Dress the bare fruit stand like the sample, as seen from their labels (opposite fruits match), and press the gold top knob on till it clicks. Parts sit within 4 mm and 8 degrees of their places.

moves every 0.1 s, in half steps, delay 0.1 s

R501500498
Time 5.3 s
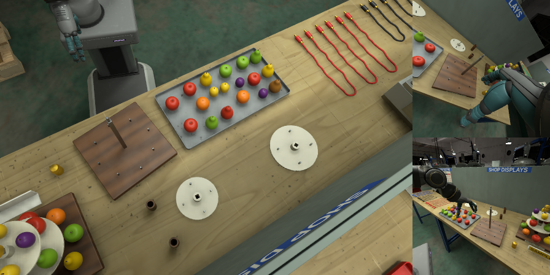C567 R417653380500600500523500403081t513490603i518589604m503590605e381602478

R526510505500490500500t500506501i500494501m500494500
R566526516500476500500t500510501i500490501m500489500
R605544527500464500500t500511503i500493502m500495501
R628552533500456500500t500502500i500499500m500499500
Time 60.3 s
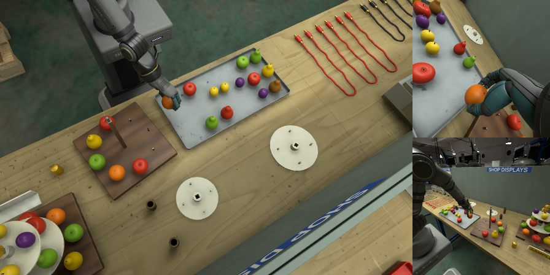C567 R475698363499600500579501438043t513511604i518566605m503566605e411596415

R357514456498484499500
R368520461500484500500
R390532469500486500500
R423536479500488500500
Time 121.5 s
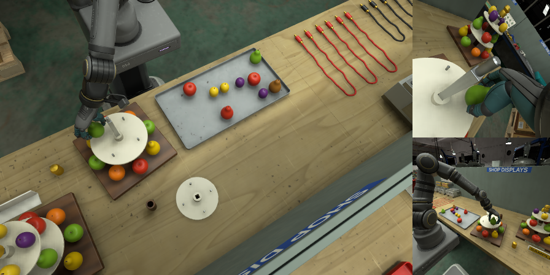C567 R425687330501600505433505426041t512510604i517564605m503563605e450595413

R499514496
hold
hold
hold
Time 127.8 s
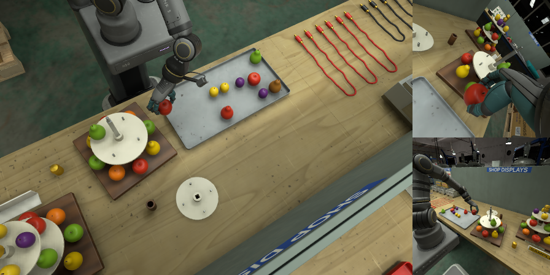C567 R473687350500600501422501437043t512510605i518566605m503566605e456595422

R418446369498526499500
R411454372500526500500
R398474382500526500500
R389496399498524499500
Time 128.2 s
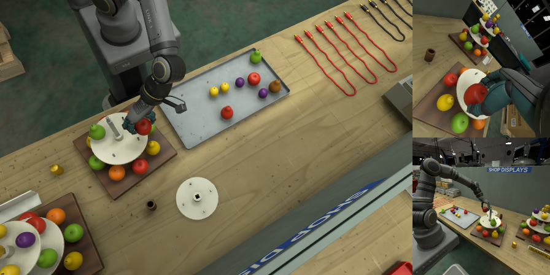C567 R459678328500600501413500450043t512510605i518566605m503566605e459599412

R396526427498522499500
R415546454498518499500
R448542477
hold
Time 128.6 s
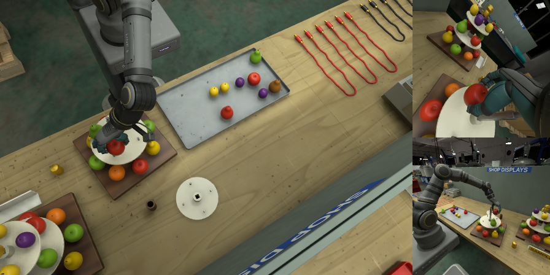C567 R442680314500600501407501462043t512510605i518566605m503566605e459606399

hold
hold
hold
R498504499502500501500
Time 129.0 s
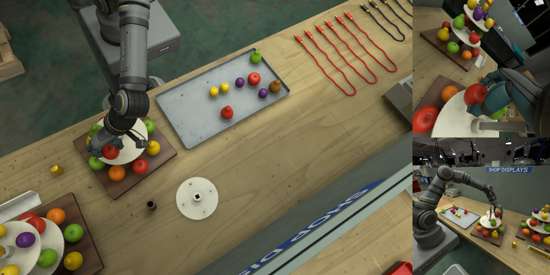C567 R439683313500600500407500464043t512510605i518566605m503566605e459607398

R498508499
R498514499504500499500
R498518499
R498522499
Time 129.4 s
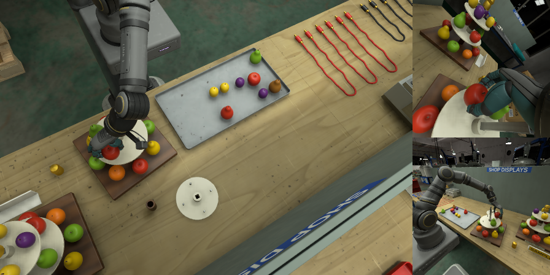C567 R439685313500600502407501464043t512510605i518566605m503566605e459608397

R500522500
R502518501
R502512501
R500508500
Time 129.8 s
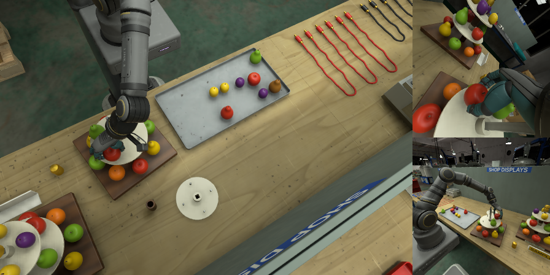C567 R439688313500600503407501464043t512510605i518566605m503566605e460609396

hold
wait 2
R501498498t501510499i499494499m501496499
R501496498t500504500i500498500m500499500
Rt500499500i500501500m500501500
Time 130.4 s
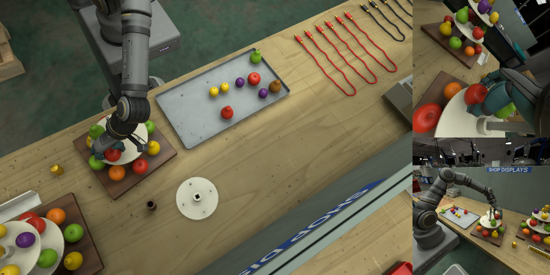C567 R439689313500600502407501464043t512510605i518566605m503566605e460609396

Rt500499500i500501500m500501500
Rt500498500i500502500m500502500
R500494500t500498500i500502500m500503500
R500466500t500495500i500506500m500506500
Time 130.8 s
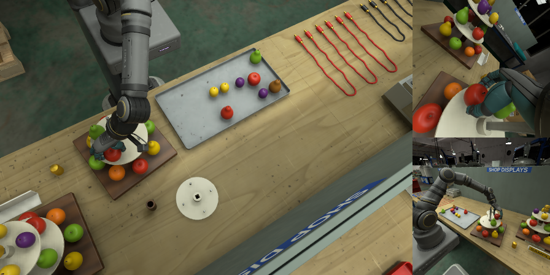C567 R439688313500600502407501464047t512508605i518568605m503568606e460609396

R505434504500498500500t500491500i500510500m500510500
R533412524500492500500t500493500
R565412549500484500500
R598432573500478500500
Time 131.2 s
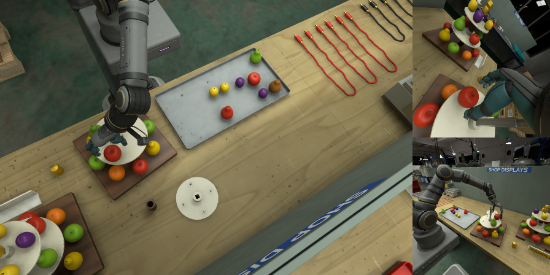C567 R442678315501600502408501462064t512500605i518578605m503577606e458606399

R615454588500474500500
R623472594500474500500
R627482597500474500500
R627488597500474500500
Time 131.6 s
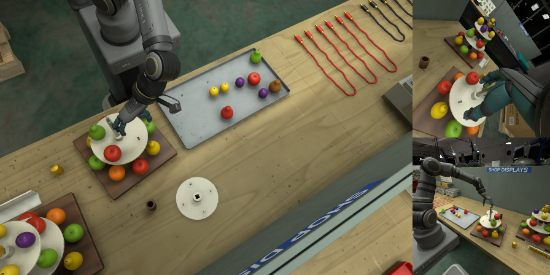C567 R461670329500600501414501449066t512500605i518578605m503578605e457598413

R628490598500472500500
R628496598500472500500
R628502598502472501500
R627510597502474501500
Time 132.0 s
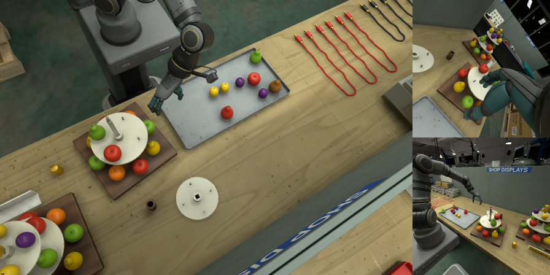C567 R483669346500600501423500436066t512500605i518578605m503578605e455595422

R627518597502474501500
R625528595501474498500
R623536594501472498500
R621546594501472498500
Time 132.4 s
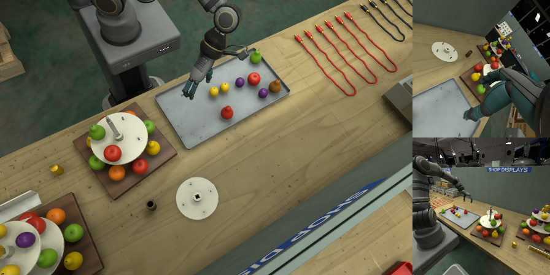C567 R504672362499600501434500425066t512500605i518578605m503578605e459596426

R619552593500472500500
R618558591500472500500
R617562588501472498500
R617564588501474498500
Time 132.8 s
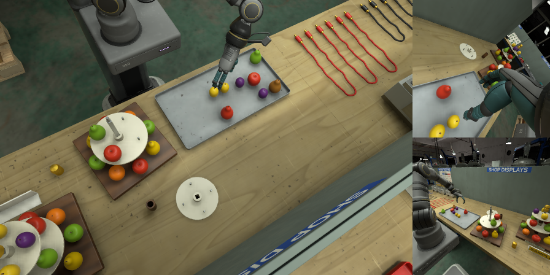C567 R524681378499600500447500415066t512500605i518578605m503578605e469602431

R617564588501474498500
R615562588501474498500
R609564584501474498500
R590564571501476498500
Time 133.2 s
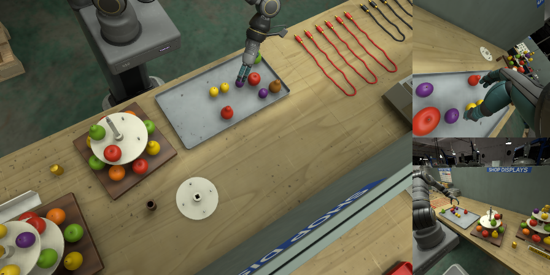C567 R544691393499600500461500408066t512500605i518578605m503578605e480613435

R569564552501480498500
R539546530501486498500
hold
hold
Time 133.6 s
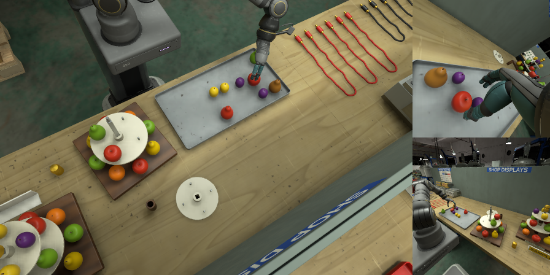C567 R555701402499600500471500404066t512500605i518578605m503578605e488625438

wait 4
R499498498
hold
hold
R499522498
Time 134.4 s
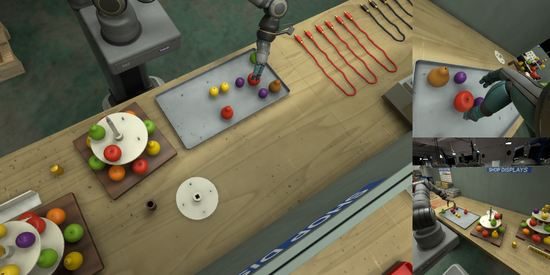C567 R556702402500600500472500404066t512500605i518578605m503578605e488625438

R499546498
R499562498
R498562499
R498548499
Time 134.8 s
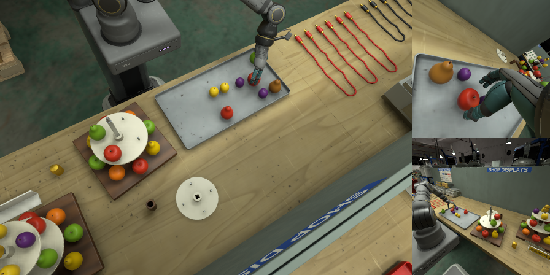C567 R556709402500600500472500404066t512500605i518578605m503578605e489628438

R498534499
R499518498
hold
hold
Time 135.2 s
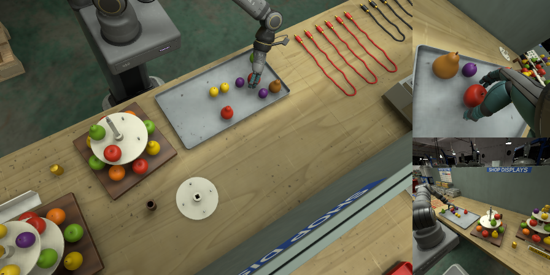C567 R556715402500600500472500404066t512500605i518578605m503578605e491632438

hold
R498500499t500502500i500497500m500498500
Rt500507500i500492500m500492500
Rt500511500i500488500m500488500
Rt500510500i500488500m500488500
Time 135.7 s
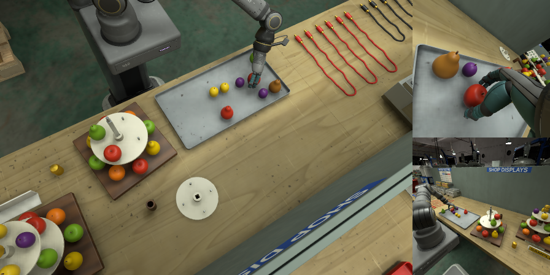C567 R555715402500600500472500404057t512503605i518573605m503574606e491632438

Rt500510500i500488500m500488500
R499496498t500501500i500494500m500487500
R499468498t501502500i499499500m500500499
R493438496500502500500t501508499i499498499
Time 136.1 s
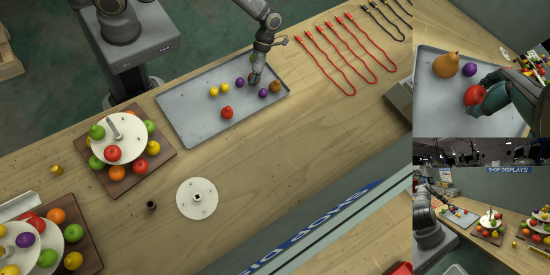C567 R555715402500600500472500404044t512506605i518564606m503562607e491632438

R464416482498508499500t501515499i499496499m500501499
R429412464498514499500t500514499i500494499m500498499
R399422447500520500500t500513499i500490499m500494499
R382432440502522501500
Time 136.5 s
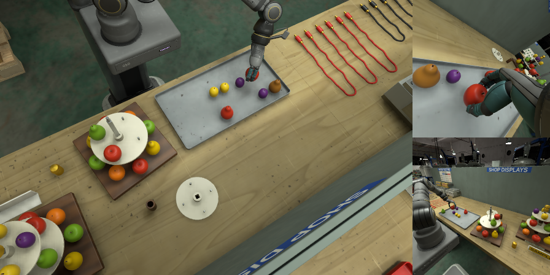C567 R549702399500600499467500406043t513510605i518566605m503565605e487622438

R373442436502524501500
R371444435500524500500
R369446433499526502500
R369448433499526502500
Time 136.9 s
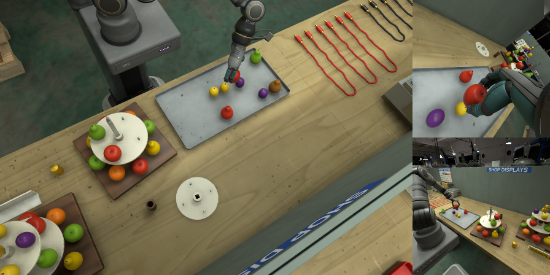C567 R528692388501600500455501411043t513509605i518565606m503564605e475607436

R367454432499526502500
R368458430499526502500
R366464430499526502500
R366468430499526502500
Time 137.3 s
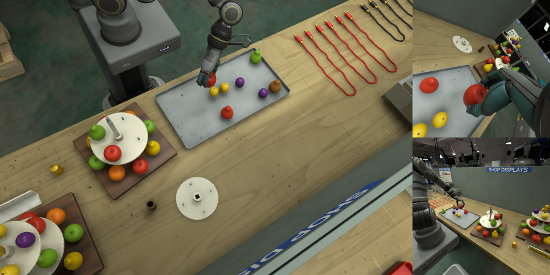C567 R506684377501600500442500418043t513509605i518565606m503564605e462597432

R364474431499524502500
R364480431502524501500
R364486431502524501500
R364492429500526500500
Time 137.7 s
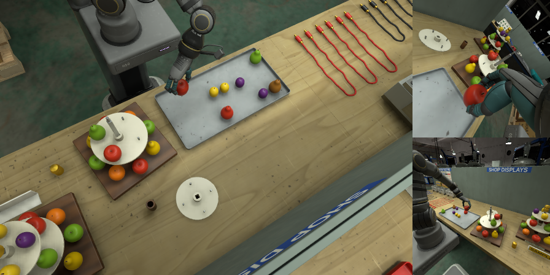C567 R484680365501600500431500427043t513509605i518565606m503564605e449591428

R364496429499526502500
R364498431499526502500
R365500431499524502500
R371504435499522502500
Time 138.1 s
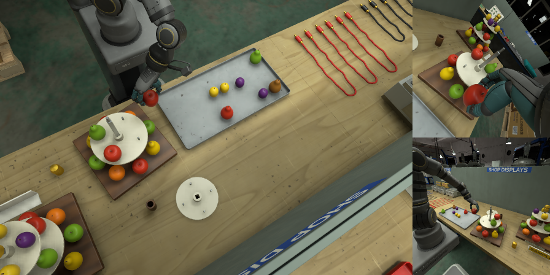C567 R461679354500600500421501439043t513509605i518565606m503564605e441590426

R389516442500520500500
R415524456500518500500e534510481
R447522473
hold
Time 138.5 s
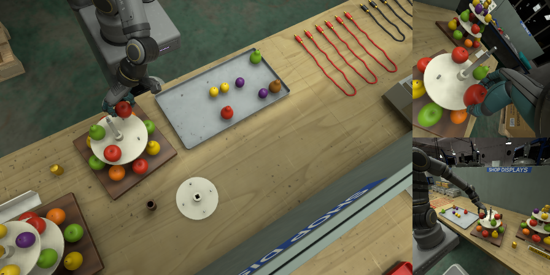C567 R443682345501600501414501448043t513509605i518565606m503564605e442590422

R493504494t499513498
R499502498498500501500
hold
hold
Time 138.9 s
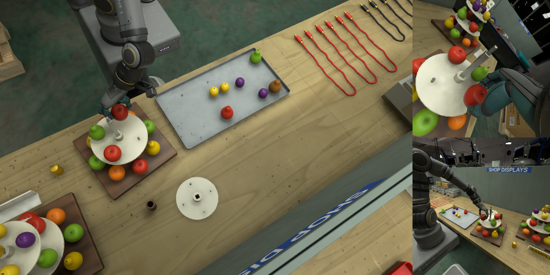C567 R441683344500600500414500449043t511509604i518564606m503564605e445591421

hold
R500504500499500498500
R500508500495500496500t502514499
R498514499
R498520499
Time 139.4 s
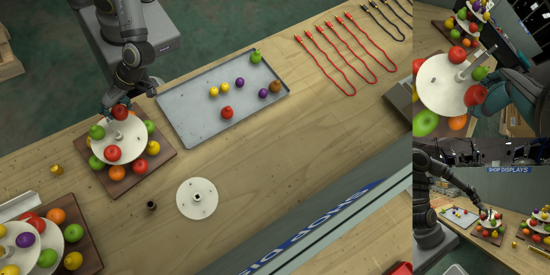C567 R441683344501600499414500449043t511509604i518564606m503564605e445591422

R499522498
R498522499
R501518498
R500514500
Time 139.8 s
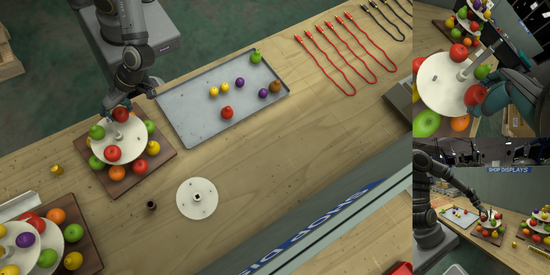C567 R441687344501600497414500449043t512509604i518564606m503564605e447592421

hold
hold
hold
hold
hold
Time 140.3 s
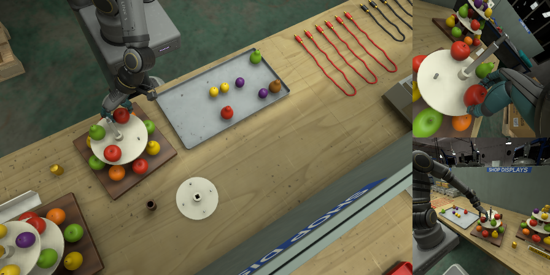C567 R441689344501600497414500449043t512509604i518564606m503564605e449592420

hold
hold
R500500500
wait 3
Rt501507500i500496500m500498500
Rt499500500i500499500m500499500
